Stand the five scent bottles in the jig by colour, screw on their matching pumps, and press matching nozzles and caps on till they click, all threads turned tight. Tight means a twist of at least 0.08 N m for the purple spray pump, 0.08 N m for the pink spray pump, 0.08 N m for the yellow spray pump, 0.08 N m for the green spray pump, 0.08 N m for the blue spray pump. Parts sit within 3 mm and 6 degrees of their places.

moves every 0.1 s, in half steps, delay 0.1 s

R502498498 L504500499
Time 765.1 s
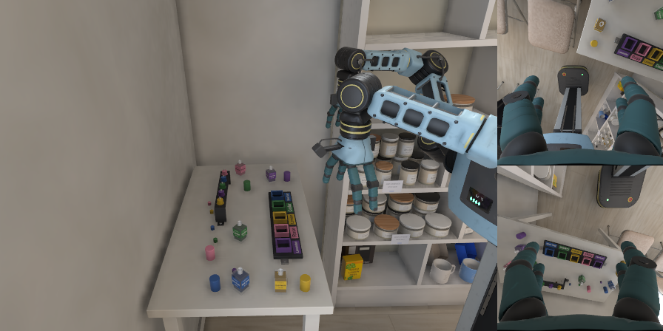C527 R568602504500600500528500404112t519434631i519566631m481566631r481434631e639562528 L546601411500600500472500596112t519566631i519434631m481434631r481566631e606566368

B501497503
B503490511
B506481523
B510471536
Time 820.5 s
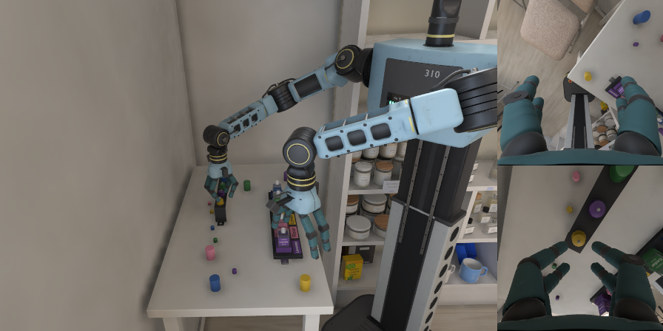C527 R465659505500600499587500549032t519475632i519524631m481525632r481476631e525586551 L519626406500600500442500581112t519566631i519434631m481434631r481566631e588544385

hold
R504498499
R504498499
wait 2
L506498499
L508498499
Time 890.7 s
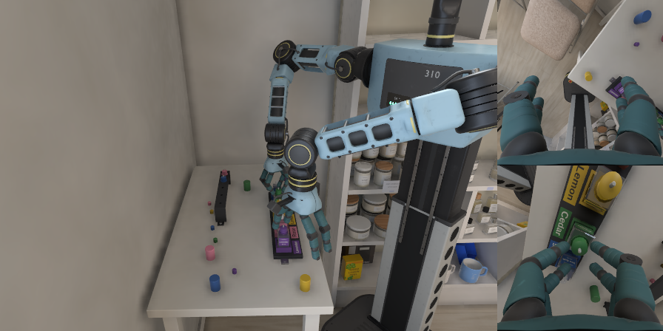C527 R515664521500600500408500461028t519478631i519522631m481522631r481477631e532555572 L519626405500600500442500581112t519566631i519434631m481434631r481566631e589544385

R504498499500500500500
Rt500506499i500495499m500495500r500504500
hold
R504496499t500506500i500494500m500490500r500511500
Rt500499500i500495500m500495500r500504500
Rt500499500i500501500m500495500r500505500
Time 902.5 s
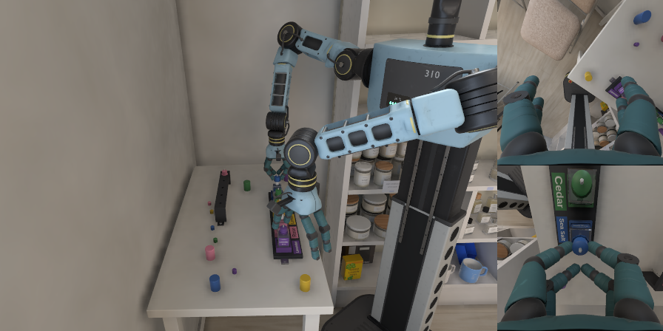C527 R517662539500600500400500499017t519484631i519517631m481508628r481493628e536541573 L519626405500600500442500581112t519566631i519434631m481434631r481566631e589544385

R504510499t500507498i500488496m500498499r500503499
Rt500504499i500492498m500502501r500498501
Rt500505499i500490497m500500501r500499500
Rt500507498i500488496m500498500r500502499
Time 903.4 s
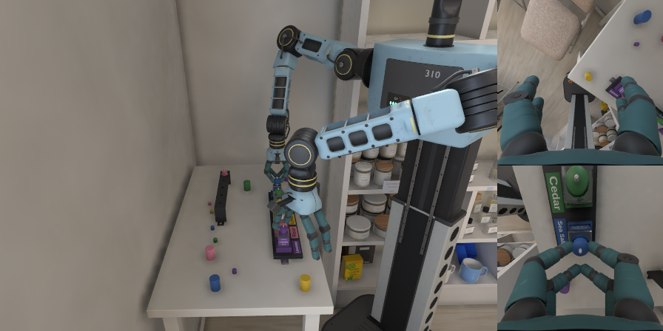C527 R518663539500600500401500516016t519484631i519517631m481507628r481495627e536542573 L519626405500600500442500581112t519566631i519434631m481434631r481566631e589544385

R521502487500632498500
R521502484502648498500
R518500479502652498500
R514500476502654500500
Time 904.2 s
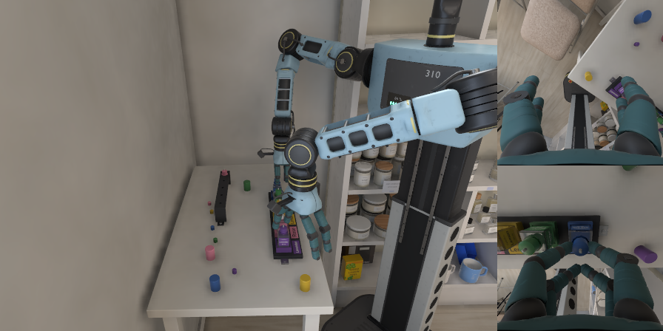C527 R521663534500600500513500599016t519485631i519517631m481507628r481495628e537545575 L519626405500600500442500581112t519566631i519434631m481434631r481566631e589544385

R489500480500654500500
R485500483500654498500
R480500488500652498500
R479500492500652500500
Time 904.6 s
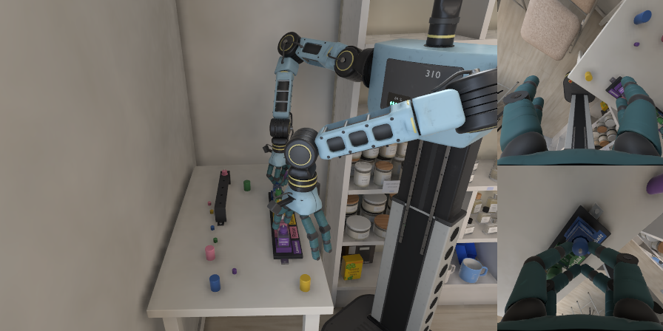C527 R519663531501600500584499554016t519484631i519517631m481507628r481495628e537548575 L519626405500600500441500581112t519566631i519434631m481434631r481566631e589544385

R478500498500652500500
R479502502500654500500
R480502509500654500500
R481500513500654500500
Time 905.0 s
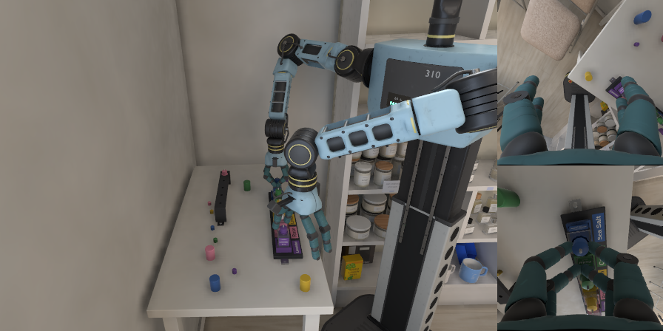C527 R515663530501600500592499461016t519484631i519516631m481507628r481495628e536550575 L519626405500600500442500581112t519566631i519434631m481434631r481566631e589544385

R487500516500640500500
R491500515500616500500
R496500511500582500500t500506498i500490496m500496498r500504498
R499500506500546500500t500501500i500501500m500499500r500499500
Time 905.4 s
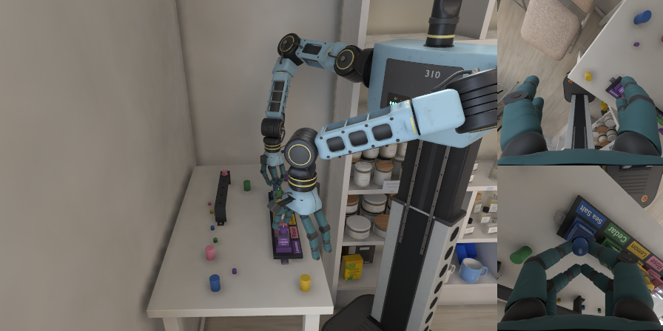C527 R513663533501600499545499411016t519484631i519517631m481507628r481495628e537549575 L519626405500600500442500581112t519566631i519434631m481434631r481566631e589544385

R502500502t500498500i500502500m500502500r500498500
Rt500496500i500504500m500504500r500496500
Rt500493500i500506500m500509501r500490501
Rt500493500m500511502r500488502
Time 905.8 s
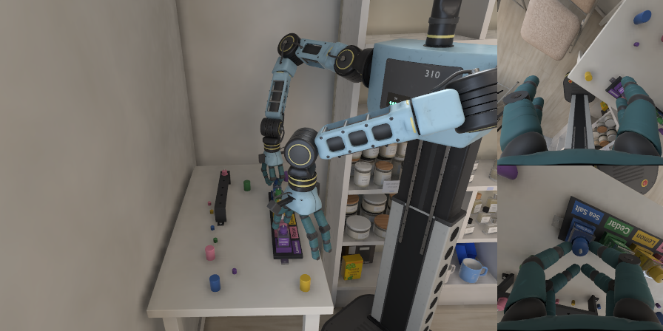C527 R512664533501600499537499407025t519480631i519521631m481511628r481490628e537549575 L519626405500600500442500581112t519566631i519434631m481434631r481566631e589544385

Rt500498500i500502500m500510503r500489503
Rm500507502r500492502
R504498499500488500500
R505498495500462500500m500503501
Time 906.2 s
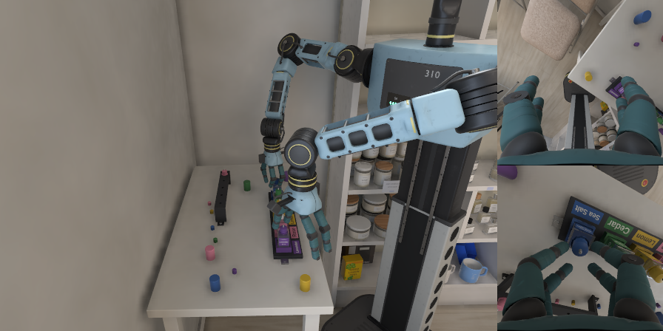C527 R513664533501600499538499408029t519478631i519523631m481521631r481479631e537549575 L519626405500600500442500581112t519566631i519434631m481434631r481566631e589544385

R508498489500426500500
R513498484500390502500m500501500
R519498485500366502500
R523498486500354502500e502508502
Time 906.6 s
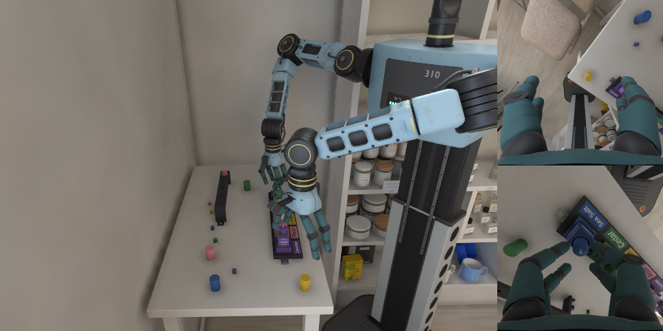C527 R514664532501600499573499432029t519478631i519523631m481522631r481478631e537549575 L519626405500600500442500581112t519566631i519434631m481434631r481566631e589544385

R526498490500348500500
R525498494500346500500
R526498501500346500500
R525498507498346502500
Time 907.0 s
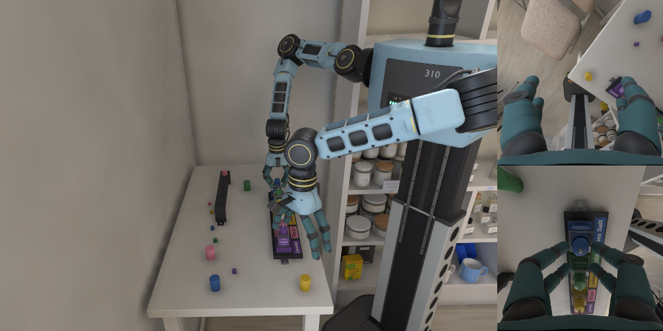C527 R517663530501600500599499511029t519478631i519523631m481522631r481478631e537550575 L519626405500600500442500581112t519566631i519434631m481434631r481566631e589544385

R523498510498348502500
R522498514498346500500
R517498519500348500500
R512500523500346500500
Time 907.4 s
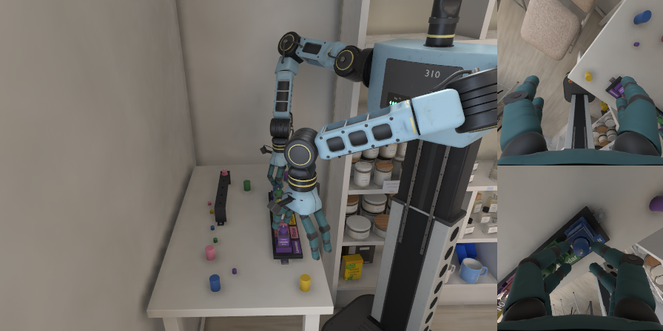C527 R521663532501600500545500589029t519478631i519523631m481522631r481478631e537547575 L519626405500600500442500581112t519566631i519434631m481434631r481566631e589544385

R506500523500346502500
R502500523498346502500
R498498522498346502500
R492498521500346500500
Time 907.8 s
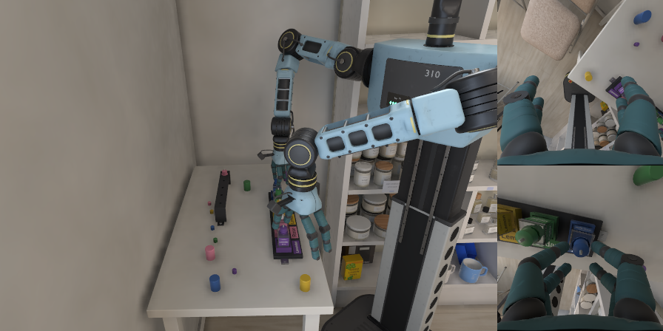C527 R521664536500600500470501595029t519478631i519523631m481522631r481478631e537545575 L519626405500600500442500581112t519566631i519434631m481434631r481566631e589544385

R487498518500346500500
R483498515500348500500
R484498509498360500500
R485498505498382502500
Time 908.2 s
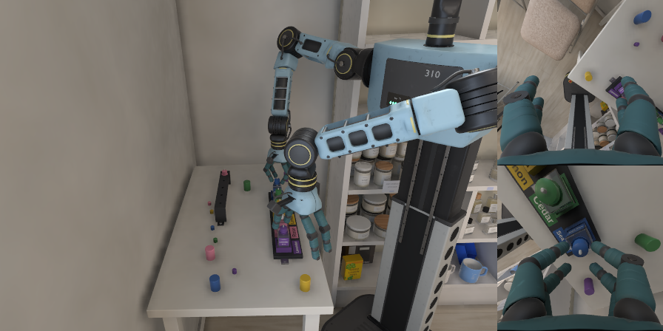C527 R519663539501600500408501538029t519478631i519523631m481522631r481478631e536543574 L519626405500600500442500581112t519566631i519434631m481434631r481566631e589544385

R489498502500416502500e502504502
R496498501500452500500e502506502
hold
R504498501500494500500
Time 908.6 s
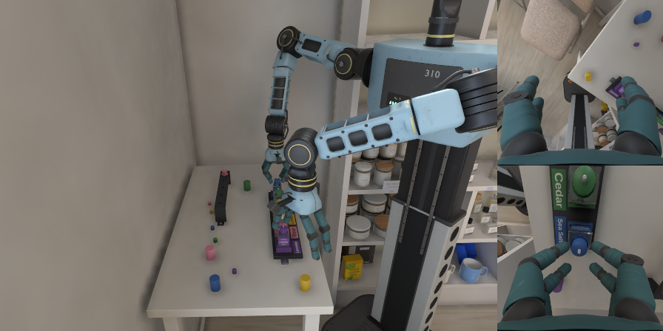C527 R516663539500600500400500493029t519478631i519523631m481522631r481478631e536542574 L519626405500600500442500581112t519566631i519434631m481434631r481566631e589544385

hold
hold
R502500498
hold
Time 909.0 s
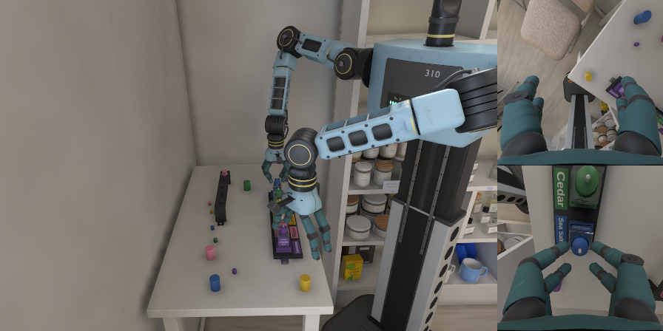C527 R517663539500600500400500491029t519478631i519523631m481522631r481478631e536542574 L519626405500600500442500581112t519566631i519434631m481434631r481566631e589544385

hold
Rt500504500i500495500m500495500r500504500
R504498501t500510500i500489500m500490500r500510500
Rt500502500i500496499m500496500r500503500
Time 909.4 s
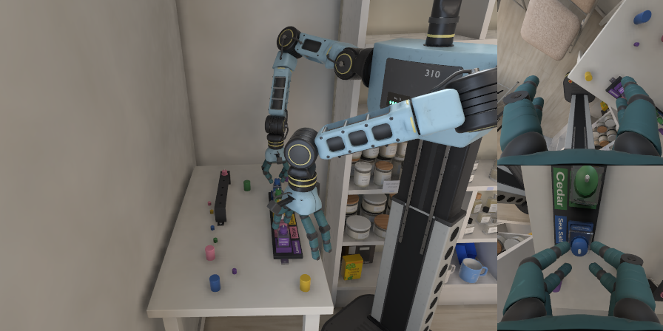C527 R516663539500600500400500492025t519480631i519521631m481520631r481480631e536543574 L519626405500600500442500581112t519566631i519434631m481434631r481566631e589544385

Rt500505498i500490497m500491497r500509497
Rt500508496i500485493m500487494r500513494
R502498498500504500500t500511496i500484494m500486494r500514494
R506498499500524500500t500511496i500483493m500489495r500511495
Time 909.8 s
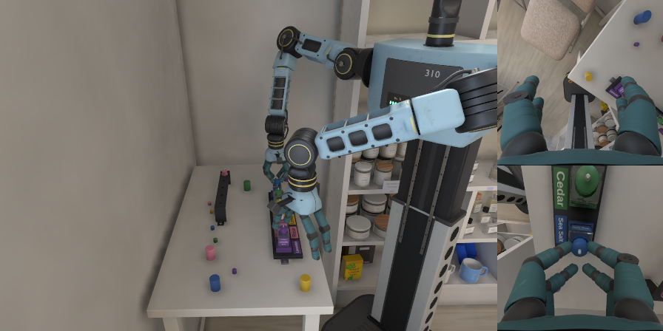C527 R516664539500600500400500492016t519483630i519516630m481507627r481493627e536543574 L519626405500600500442500581112t519566631i519434631m481434631r481566631e589544385

R511498498500552500500r500507498
R519498497502590500500m500494498
R521498494502620500500
R523498488502640500500
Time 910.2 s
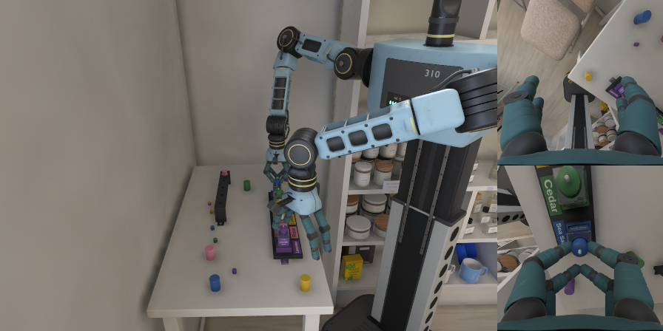C527 R518664539500600500403500524016t519484630i519516630m481506627r481494627e536543574 L519626405500600500442500581112t519566631i519434631m481434631r481566631e589544385

R521498484500648500500
R518498481500650500500
R514498480500652500500
R510498477500652500500
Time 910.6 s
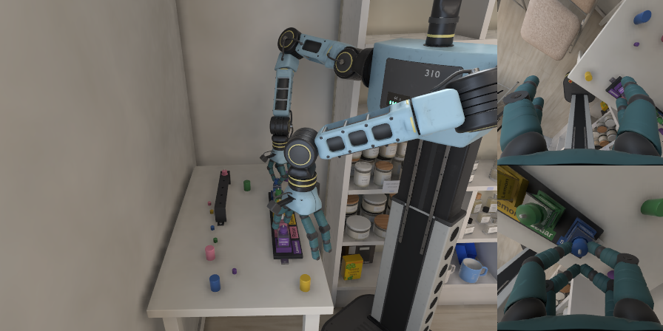C527 R521664536501600500463500593016t519484630i519516630m481506627r481494627e537544575 L519626405500600500442500581112t519566631i519434631m481434631r481566631e589544385

R504498476502652500500
R500498478502652500500
R494498477502652500500
R489498480502652502500
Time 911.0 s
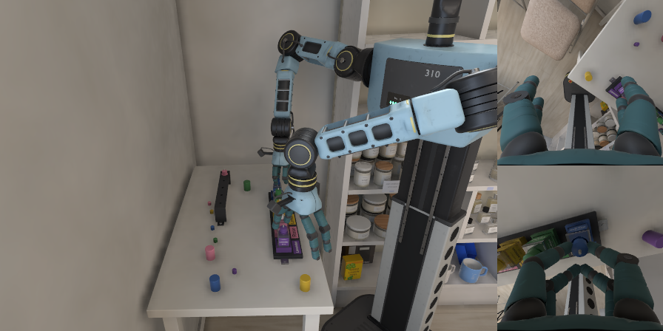C527 R521664533501600500537500593016t519484630i519516630m481506627r481494627e537546575 L519626405500600500442500581112t519566631i519434631m481434631r481566631e589544385

R487500483502652502500
R482500489500652502500
R481498493500652500500
R480498496500652500500
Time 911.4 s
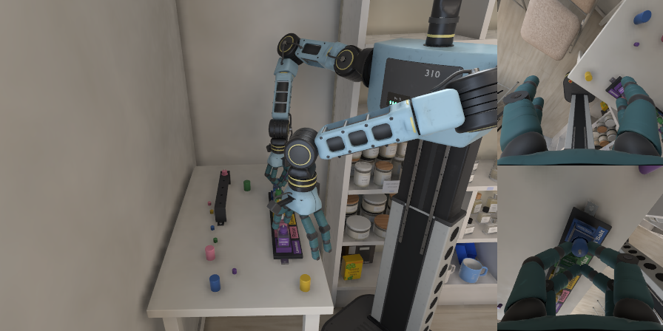C527 R518664531500600500595500532016t519484630i519516630m481506627r481494627e537549575 L519626405500600500442500581112t519566631i519434631m481434631r481566631e589544385

R481498503500650500500
R481498507500650500500
R484498511502646500500
R488498512502628500500
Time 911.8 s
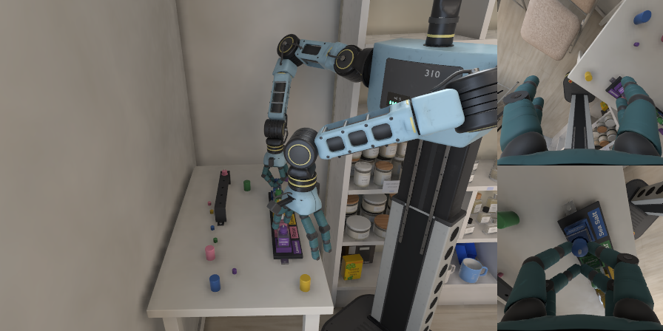C527 R515664531500600499586499449016t519484630i519516630m481506627r481494627e536550575 L519626405500600500442500581112t519566631i519434631m481434631r481566631e589544385

R494498511502600500500t500508498i500488496m500495498r500505498
R497498508500562500500t500503499i500496499m500498499r500502499
R499498504500532500500t500499500i500501500m500501500r500499500
Rt500497500i500503500m500503500r500497500
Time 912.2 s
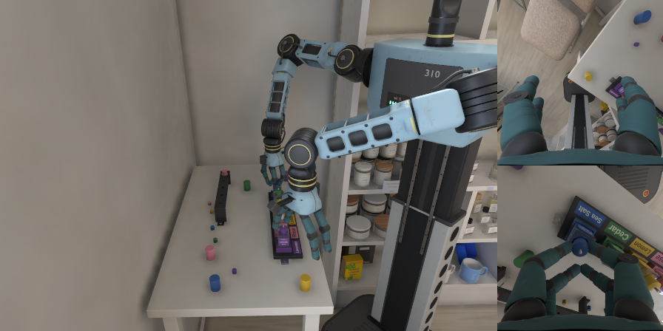C527 R513664533500600500547500412017t519483630i519517631m481507628r481494628e537550575 L519626405500600500442500581112t519566631i519434631m481434631r481566631e589544385

Rt500495500i500504500m500505500r500495500
hold
Rt500499500m500507501r500493501
Rt500499500m500508502r500491502
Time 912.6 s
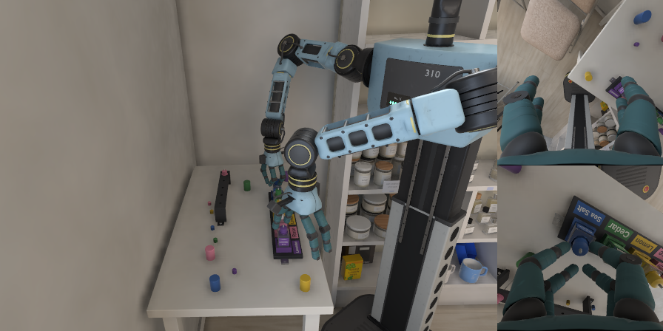C527 R513664533500600500544500410026t519479630i519521631m481512628r481488628e537549575 L519626405500600500442500581112t519566631i519434631m481434631r481566631e589544385

R504498499500496500500i500501500m500508503r500491503
R507498495500476500500i500501500m500507502r500493502
R510498492500448500500i500501500r500495501
R512498488500410502500t500499501m500503501r500497501
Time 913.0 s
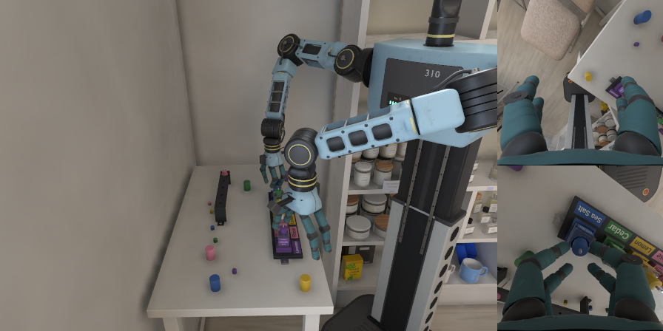C527 R513664532501600500554500416028t519478630i519522631m481521630r481480630e537550575 L519626405500600500442500581112t519566631i519434631m481434631r481566631e589544385

R517498487500378502500
R521498487500360500500
R524500490500352500500e502506502
R525500496500350500500
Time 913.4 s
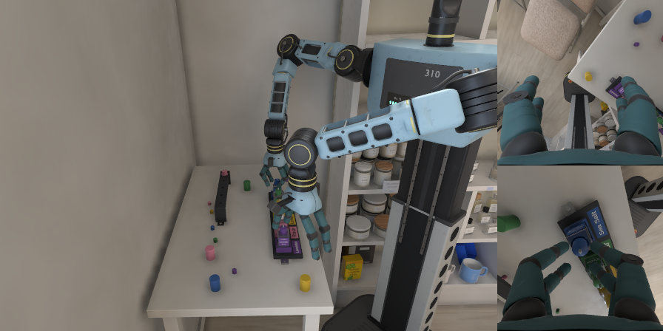C527 R516664530500600500596500474029t519477631i519522631m481522631r481478631e536550575 L519626405500600500442500581112t519566631i519434631m481434631r481566631e589544385

R526498501498348500500
R525498507498348500500
R525498511500348500500
R522498514500348500500
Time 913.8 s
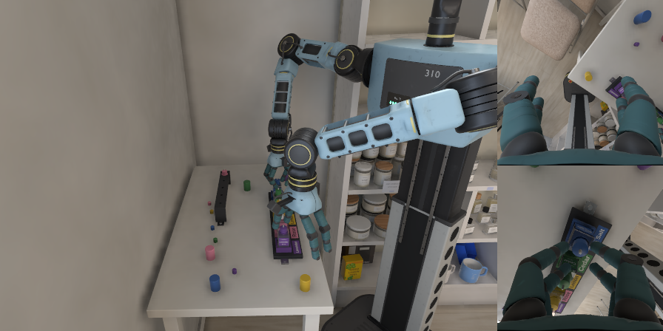C527 R519664531500600500588500547029t519477631i519522631m481522631r481478631e537549575 L519626405500600500442500581112t519566631i519434631m481434631r481566631e589544385

R517498517500348500500
R513498521500348500500
R508500522500350500500
R502498523498350500500
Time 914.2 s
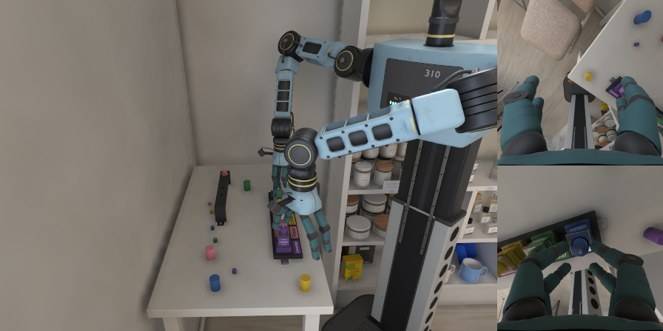C527 R521664534500600500520500598029t519477631i519522631m481522631r481478631e537547575 L519626405500600500442500581112t519566631i519434631m481434631r481566631e589544385

R498498524498348500500
R492498521498348500500
R489500518500348502500
R485500514500348502500
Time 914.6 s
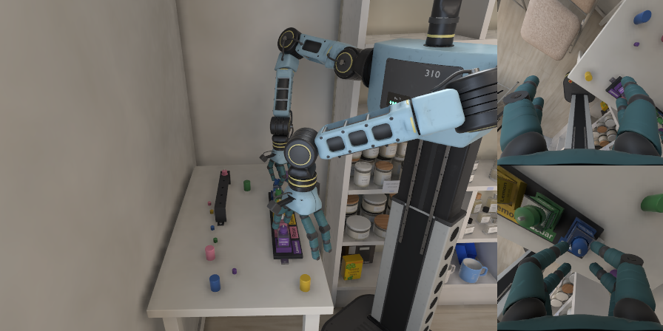C527 R520664538500600500431500572029t519477631i519522631m481522631r481478631e537543574 L519626405500600500442500581112t519566631i519434631m481434631r481566631e589544385

R484498511500352500500e496498497
R484498507500372500500e496502497
R489498504500400500500e496504497
R494498501500438500500e496504497
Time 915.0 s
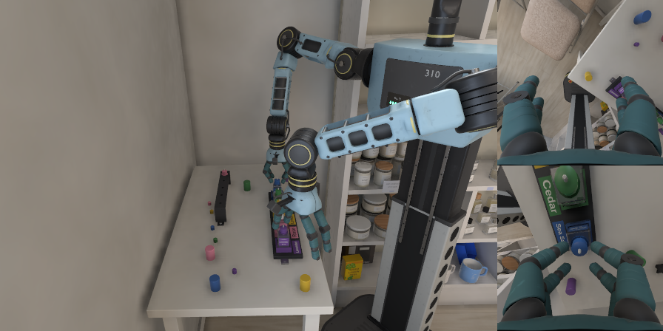C527 R517664539500600500401500511029t519477631i519522631m481522631r481478631e536543574 L519626405500600500442500581112t519566631i519434631m481434631r481566631e589544385

hold
hold
hold
hold
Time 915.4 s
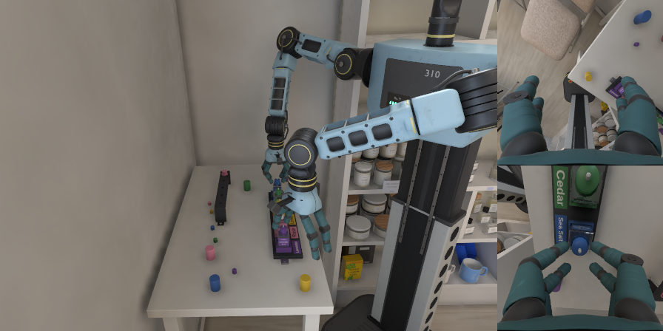C527 R516664540500600500400500491029t519477631i519522631m481522631r481478631e536543573 L519626405500600500442500581112t519566631i519434631m481434631r481566631e589544385

Rt500506500i500495500m500495500r500505500
R504500499498500502500t500512500i500489500m500489500r500511500
Rt500505498i500493498m500492498r500507498
Rt500515493i500477489m500476489r500523489
Rt500526484i500461474m500463475r500536475
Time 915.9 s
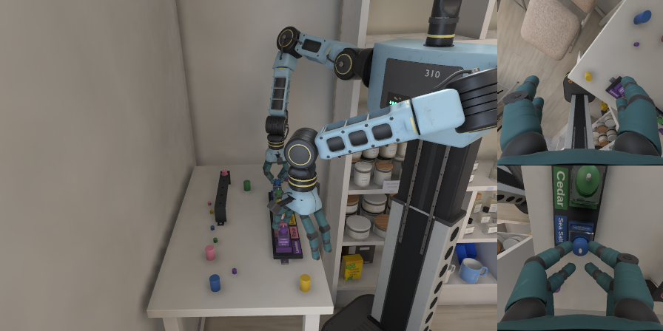C527 R517664539500600499400500491018t519483631i519517631m481514630r481486630e536543574 L519626405500600500442500581112t519566631i519434631m481434631r481566631e589544385

R502498498500504500500t500533479i500454463m500461466r500540467
R506498499500524500500m500467471r500534472
R511498498500552500500i500454463m500467471r500534472
R519498497500590500500t500531481
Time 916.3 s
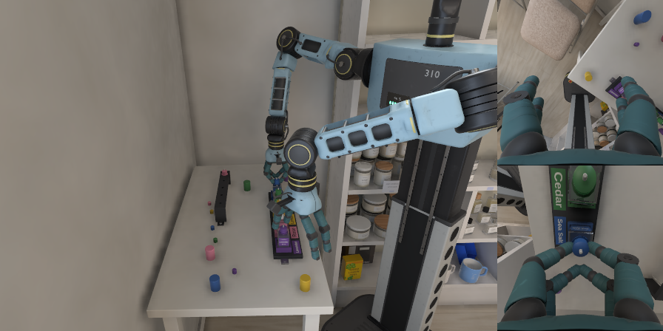C527 R517664539500600499400500498014t519486629i519516630m481504626r481495626e536543574 L519626405500600500442500581112t519566631i519434631m481434631r481566631e589544385

R521498494500620500500i500454462r500534471
R524498490500640498500
R521498484500648498500
R518498481500650498500
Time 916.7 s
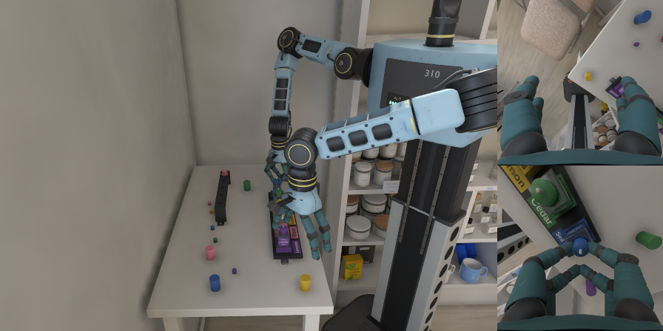C527 R520664538500600499427500568014t519486629i519516630m481504626r481495626e537544574 L519626405500600500442500581112t519566631i519434631m481434631r481566631e589544385

R514498478500652500500
R510498477500652500500
R506500477500652500500
R500500476500652500500
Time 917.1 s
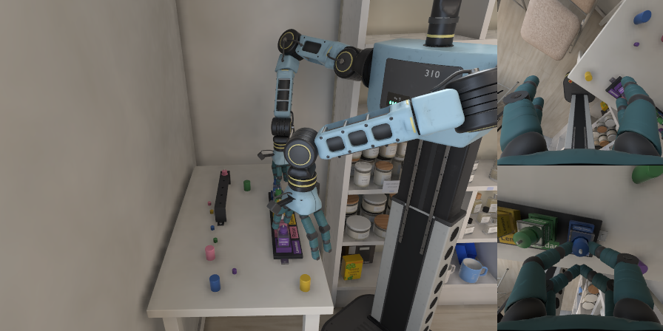C527 R521664535500600500505500600014t519486629i519516630m481504626r481495626e537546575 L519626405500600500442500581112t519566631i519434631m481434631r481566631e589544385

R494500477500652500500
R489498480500652500500
R485498483500650500500
R482498487500650500500
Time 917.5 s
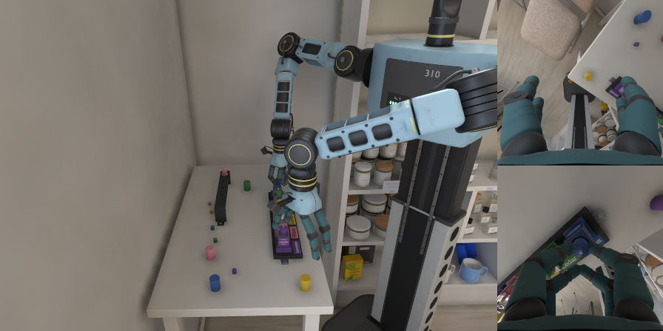C527 R520664532500600500572500569014t519486629i519516630m481504626r481495626e537548575 L519626405500600500442500581112t519566631i519434631m481434631r481566631e589544385

R481498493500650500500
R480498496500652500500
R479498502500652500500
R481500507500652500500
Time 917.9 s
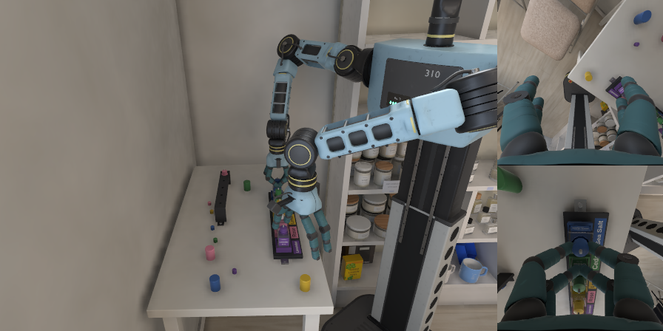C527 R516664530500600499598500479014t519486629i519516630m481504626r481495626e536550575 L519626405500600500442500581112t519566631i519434631m481434631r481566631e589544385

R484500511500648500500
R488500512502628500500
R494498513502600500500t500524488i500461474m500473480r500527480
R497498508500562500500t500509497i500485494m500490495r500510495
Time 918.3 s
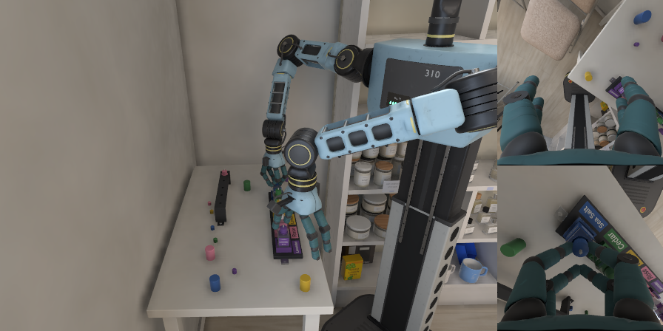C527 R513665532500600500557500418014t519485629i519516630m481504626r481495626e536550575 L519626405500600500442500581112t519566631i519434631m481434631r481566631e589544385

Rt500499500i500501500m500501500r500499500
Rt501497500i500503500m500503500r500497500
Rt501496500i500504500m500504500r500496500
hold
